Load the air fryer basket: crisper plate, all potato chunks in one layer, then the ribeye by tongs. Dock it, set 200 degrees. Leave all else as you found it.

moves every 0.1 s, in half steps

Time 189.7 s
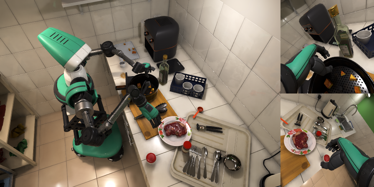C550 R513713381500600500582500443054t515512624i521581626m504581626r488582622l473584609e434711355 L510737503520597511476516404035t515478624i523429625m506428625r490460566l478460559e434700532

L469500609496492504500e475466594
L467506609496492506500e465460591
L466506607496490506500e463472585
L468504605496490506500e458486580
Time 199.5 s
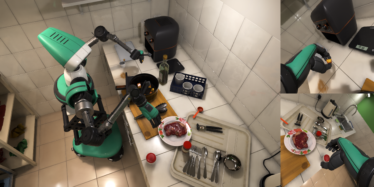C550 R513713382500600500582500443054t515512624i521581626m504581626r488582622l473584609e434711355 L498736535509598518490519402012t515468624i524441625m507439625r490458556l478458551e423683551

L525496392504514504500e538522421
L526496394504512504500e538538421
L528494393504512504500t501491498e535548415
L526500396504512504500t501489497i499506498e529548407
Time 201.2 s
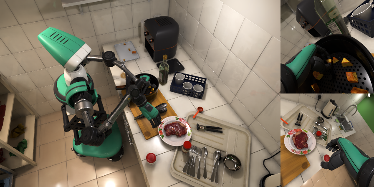C550 R513713382500600500582500443054t515512624i521581626m504581626r488582622l473584609e434711355 L508765496506597523473524407013t515468624i524441625m506440625r490458556l478458551e436715518

Lt501494499i499503499
Lt500498500i500501500m500501500
Lt500501500i500499500m500499500
Lt500501500i500499500m500498500
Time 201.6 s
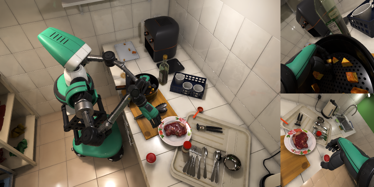C550 R513713382500600500582500443054t515512624i521581626m504581626r488582622l473584609e434711355 L508765496506597523473524407015t515470625i524440625m506439625r490458556l478458551e436715518

Lt500502500i500498500m500498500
Lt500502500i500497500m500497500
Lt500505500i500493500m500494500r500501501l500501501
Lt500505500i500492500m500494500r500503503l500502504
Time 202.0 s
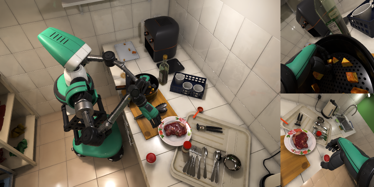C550 R513713382500600500582500443054t515512624i521581626m504581626r488582622l473584609e434711355 L508764496506597523473524407024t515473625i524435625m506434625r490458557l478459552e436715518

Lr500502506l500501503
Lm500498500l501502503
Lr500500503l501501504
Lr500500502
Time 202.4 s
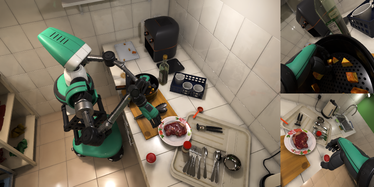C550 R513713382500600500582500443054t515512624i521581626m504581626r488582622l473584609e434711355 L508764496506597523473524407030t515476625i524431625m506431625r490460562l479461557e436715518

Lr500500502l500499503
L500498500r500500502l500500502
Lr500500502
Lr500500502
L500494500
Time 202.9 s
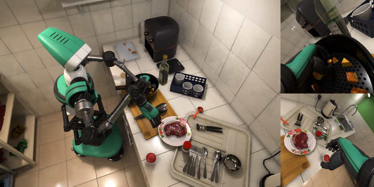C550 R513713382500600500582500443054t515512624i521581626m504581626r488582622l473584609e434711355 L508764496506597523473524407030t515476625i524431625m506431625r490460566l478461560e436715518

L498476500
L498454500
L500428502
L500410504
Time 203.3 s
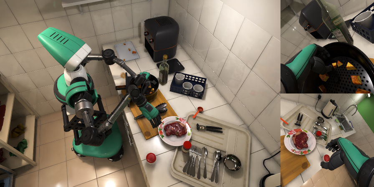C550 R513713382500600500582500443054t515512624i521581626m504581626r488582622l473584609e434711355 L508753496507597523473524407030t515476625i524431625m506431625r490460566l478461560e436711518

L495404518500504500500e496442526
L487410539498506502500e492434555
L477440568496510502500e488446595
L471472593496514504500e481466620
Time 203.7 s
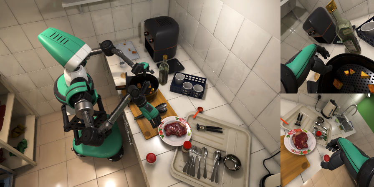C550 R513713381500600500582500443054t515512624i521581626m504581626r488582622l473584609e434712355 L505737505507597521467523408030t515476625i524431625m506431625r490460566l478461560e434699529

L466496605496518504500e468466629
Re500500500 L464504607496518504500e451454620
L464506605496518504500e445464611
L464504605494516506500e443496609
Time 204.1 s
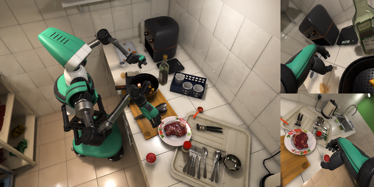C550 R513713382500600500582500443054t515512624i521581626m504581626r488582622l473584609e434712355 L497738528507598518455519413030t515476625i524431625m506431625r490460566l478461560e425691556

L466504605494516506500e438510603
L466506605496518504500e428512598
L466504605496518502500e421510589
L464506605496516504500e416516581
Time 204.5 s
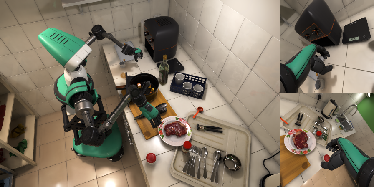C550 R513713382500600500582500443054t515512624i521581626m504581626r488582622l473584609e434712355 L491739547507599514444515418030t515476625i524431625m506431625r490460566l478461560e410694577

L466502605496516504500e411510569
L466506603494518504500
L466504603494518504500
L466502605496518504500
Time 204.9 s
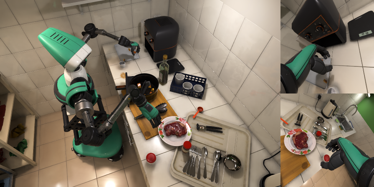C550 R513713382500600500582500443054t515512624i521581626m504581626r488582622l473584609e434712355 L482740572505599510433511427030t515476625i524431625m506431625r490460566l478461560e391697590

L466506605496518504500
L466506603496516502500e416522527
L466504603496516502500e423516518
L466502603496518502500
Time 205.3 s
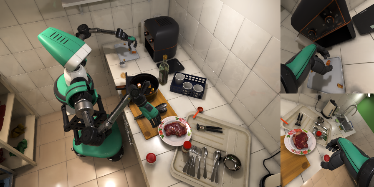C550 R513713382500600500582500443054t515512624i521581626m504581626r488582622l473584609e434711355 L476741591504600507425508435030t515476625i524431625m506431625r490460566l478461560e373702596

L466506603494518504500
L468504605494518504500
L468504605496518502500
L466506603496518502500
